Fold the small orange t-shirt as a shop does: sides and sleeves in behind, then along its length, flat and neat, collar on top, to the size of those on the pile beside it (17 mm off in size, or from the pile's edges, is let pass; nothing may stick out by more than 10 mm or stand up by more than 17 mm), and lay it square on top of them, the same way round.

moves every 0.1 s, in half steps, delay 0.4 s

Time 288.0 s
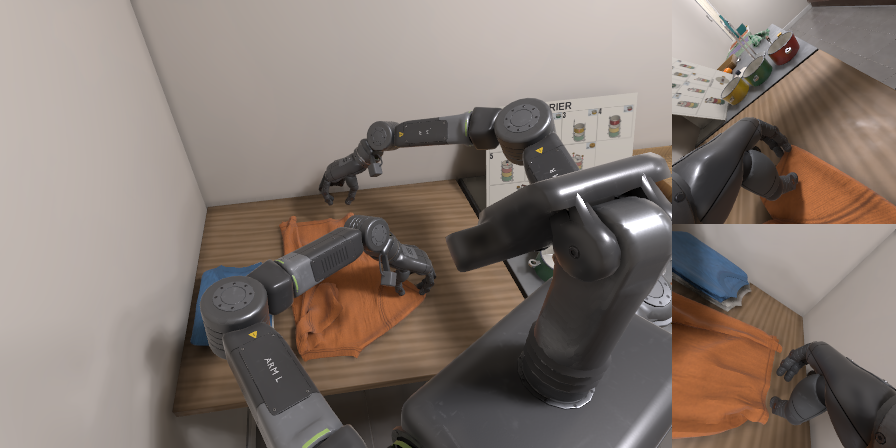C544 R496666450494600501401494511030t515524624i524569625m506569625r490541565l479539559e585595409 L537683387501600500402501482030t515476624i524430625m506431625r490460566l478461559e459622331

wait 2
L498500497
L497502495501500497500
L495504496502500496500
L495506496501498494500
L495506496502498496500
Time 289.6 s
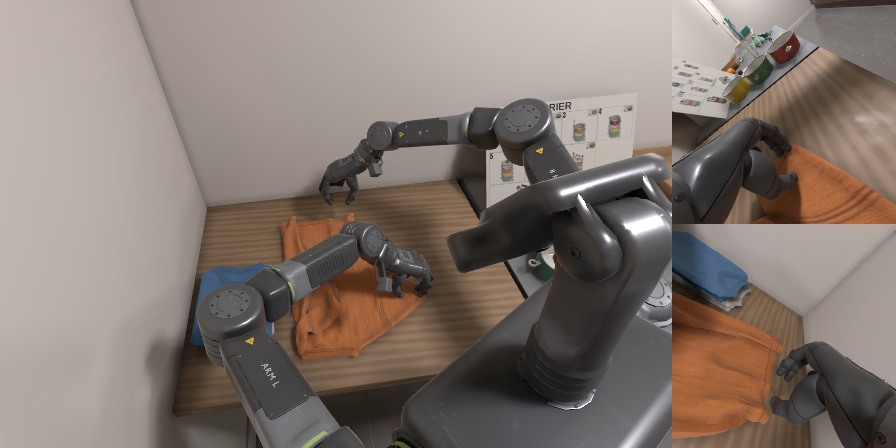C544 R496666450494600501401494511030t515524624i524569625m506569625r490541565l479539559e585595409 L536685387504600501402504481029t515475624i524430625m506430625r490460566l478461559e457624330

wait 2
Lt500499500i500503500m500502500
Lt500496500i500505500m500505500
Lt500495500i500505500
Li500506500m500505500
Lt500495500i500506500m500505500
Li500506500m500505500
Lt500495500i500506500m500505500
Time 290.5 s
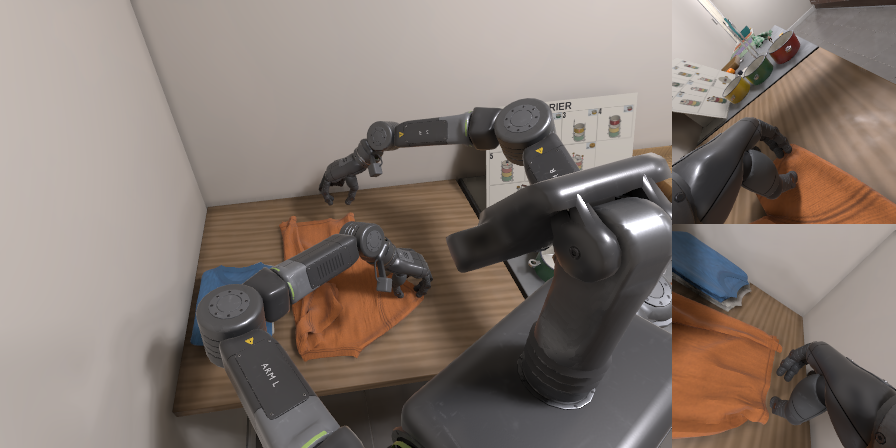C544 R496666450494600501401494511030t515524624i524569625m506569625r490541565l479539559e585595409 L536685387504600501402504481024t515473624i524434626m506434625r490460566l478461559e457624330

Lt500495500i500506500m500505500
Lt500495500i500506500m500505500
Lt500494500i500507500m500505500
Lt500494500i500507499m500505500
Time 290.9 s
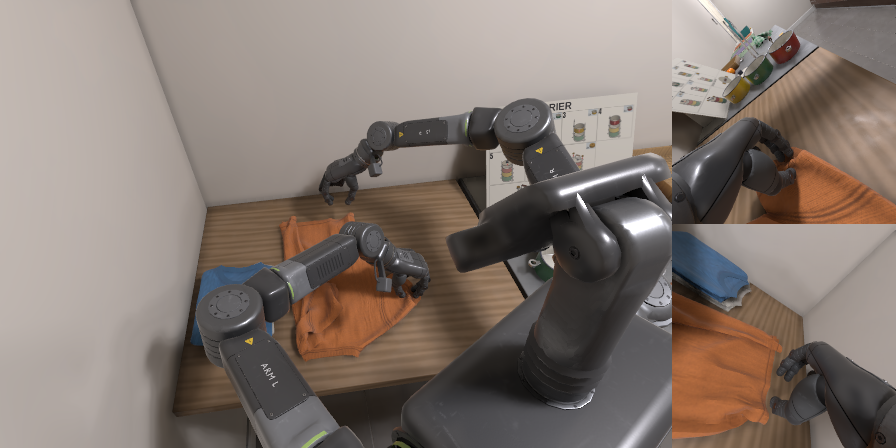C544 R496666450494600501401494511030t515524624i524569625m506569625r490541565l479539559e585595409 L536685387504600501402504481014t515469625i524441626m506439625r490460566l478461559e457624330

Lt500494500i500507499m500505500
Lt501493500m500505500
Lm500506500
Lt501493498i498504499m500503499
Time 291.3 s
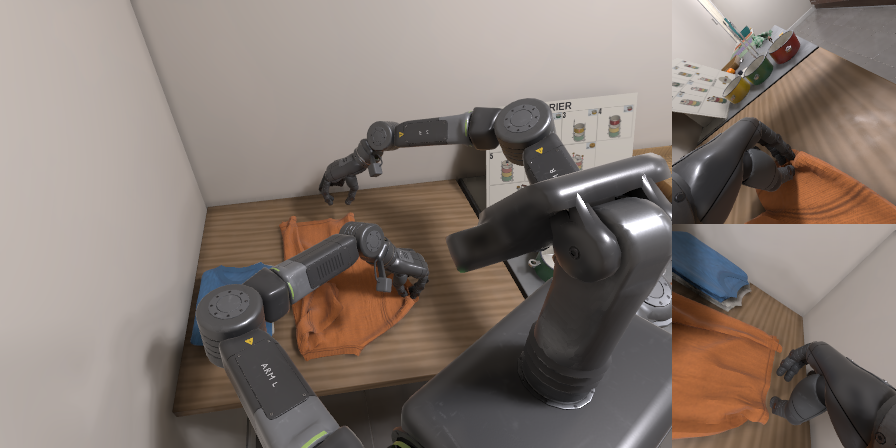C544 R496666450494600501401494511030t515524624i524569625m506569625r490541565l479539559e585595409 L536685387504600501402504481002t514464625i524447626m506445625r490460566l478461559e457624330

Lt502484494i497507497m499507496r500500498l501500499
Lt503476491i496510496m499511494r500500497l501500497
L500502496t503474489i496511495m499512493
Lt503474490r500500497
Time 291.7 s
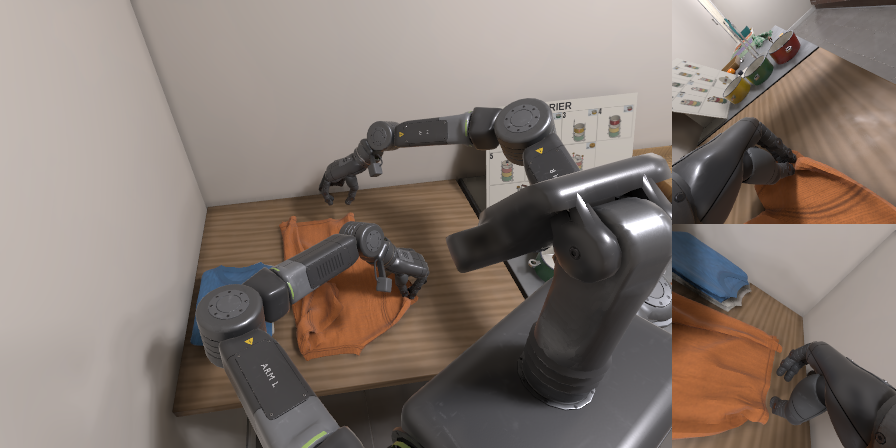C544 R496666450494600501401494511030t515524624i524569625m506569625r490541565l479539559e585595409 L536685387504600501402505481000t514462626i525451625m507448627r490460566l478461559e457624330

Lr500500497l500500498
Lm496512494l500500498
Lr500500497l500499498
Ll500499498
